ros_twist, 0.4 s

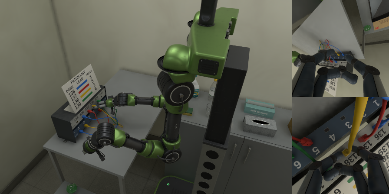R 691 -41 1031, 90 31 -29, -11 82 56, 0, tips 0 -3 142, 12 31 148, -12 -21 97. L 433 340 1135, 35 -50 -79, 57 78 -24, 4, tips 0 21 145, 12 -23 147, -12 22 97. Base. Camera -90 918 1998, 31 -74 -60, -92 -39 0

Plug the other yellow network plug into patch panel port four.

right_twist: {linear: {x: -0.006, y: 0.000, z: 0.003}, angular: {x: 0.00, y: 0.00, z: 0.00}}
right_gripper: {position: 0.000}
right_thumb: {thumb_x: 0.000, thumb_y: -0.023, thumb_z: 0.007}
right_index: {index_x: 0.000, index_y: 0.000, index_z: -0.003}
right_middle: {middle_x: 0.000, middle_y: 0.000, middle_z: 0.000}
left_twist: {linear: {x: -0.001, y: 0.000, z: 0.000}, angular: {x: 0.00, y: 0.00, z: 0.00}}
left_gripper: {position: 0.004}
left_thumb: {thumb_x: 0.000, thumb_y: 0.000, thumb_z: 0.000}
left_index: {index_x: 0.000, index_y: 0.000, index_z: 0.000}
left_middle: {middle_x: 0.000, middle_y: 0.000, middle_z: 0.000}
cmd_vel: {linear: {x: 0.000, y: 0.000}, angular: {z: 0.000}}
